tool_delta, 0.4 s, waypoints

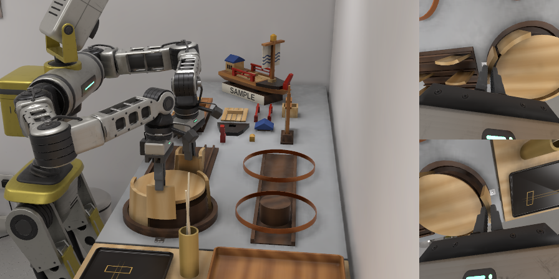R -125 668 1375, -1 100 -9, -14 -9 -99, 9. L -58 677 1584, 5 100 9, -46 10 -88, 9. Base. Camera 811, 0 37 93, 100 1 0

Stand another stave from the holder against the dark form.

R500496516500500500491 L500501506500500500491 B500500500
